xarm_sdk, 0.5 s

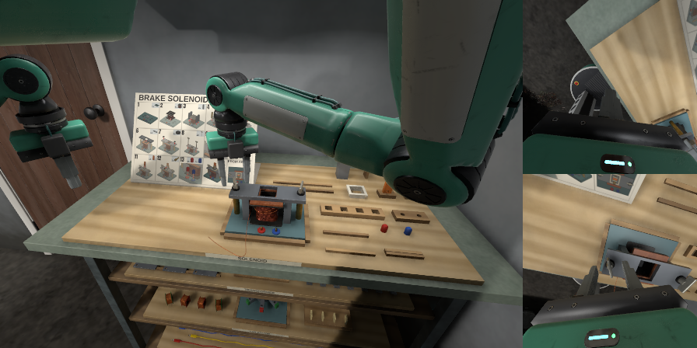R 441 -144 140, 0 0 -100, 26 -96 0, 46. L 377 195 177, 1 -1 -100, 64 -77 1, 0. Base. Camera -66 -195 448, 86 -2 -50, -3 -100 0
right.set_servo_cartesian([440.8, -143.5, 139.5, 179.7, -0.2, 15.3])
right.set_gripper_position(354)
left.set_servo_cartesian([377.5, 194.6, 176.9, 179.5, -0.1, 39.5])
left.set_gripper_position(0)
base.move(0.0, 0.0, 0.0)

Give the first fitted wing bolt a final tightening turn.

right.set_servo_cartesian([441.6, -142.6, 139.3, 179.6, -0.4, 47.3])
left.set_servo_cartesian([377.4, 194.4, 176.9, 179.5, -0.2, 39.5])
base.move(0.0, -0.1, 0.0)
